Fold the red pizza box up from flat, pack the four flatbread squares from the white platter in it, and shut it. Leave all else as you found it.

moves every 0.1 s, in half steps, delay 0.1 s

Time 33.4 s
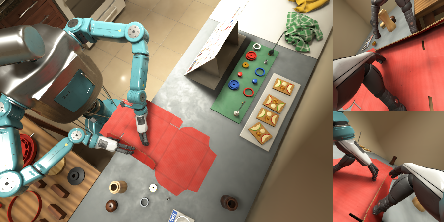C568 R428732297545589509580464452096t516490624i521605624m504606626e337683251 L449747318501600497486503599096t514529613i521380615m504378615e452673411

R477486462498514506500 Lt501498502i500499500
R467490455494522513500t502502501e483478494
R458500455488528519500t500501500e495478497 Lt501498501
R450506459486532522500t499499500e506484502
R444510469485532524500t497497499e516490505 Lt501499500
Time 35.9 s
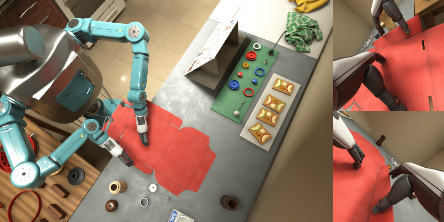C568 R429735287519596480566473430096t516492624i521605624m504604625e357680260 L450747318501600497486503599096t514529613i521379614m504378615e452673411

R510442525500494500500e512462507 Lt501497502i500501501m500501501
R511432512500490500500e497458498 Lt501496502i500502501
R526452481500488500500 Lt501495503
R547482452500488500500 Lt501496502
R560502434500488500500 Lt501498501m500502501
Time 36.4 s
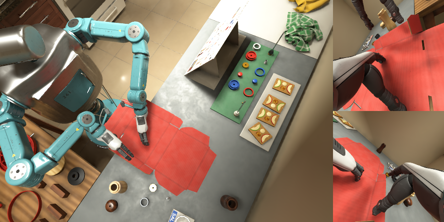C568 R433722289521596481571472435096t515488623i521604625m504606625e356673260 L449747319501600498486502599096t514528613i521381615m504377615e452673411

R566510426500488500500e488504493 Lt501499501i500499500
R571510422498488499500e495502497
R576506418499486497500e500504500 Lt501500500
R578498414499484497500e507502504 Li500499499
R578496414499484497500
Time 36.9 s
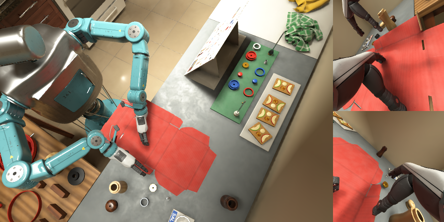C568 R451723269523596484578472444096t515488623i521604625m504606625e355674259 L450747319501600498486502599096t514529613i521380615m504377615e452673411

R568520422498488499500 Lt501500500
R554552437500492500500
R541568472502496501500 Lt501499501
R534562510502500501500 Lt501496502i500502501m500502501
R533536542 Lt501494503i500503502m500502501
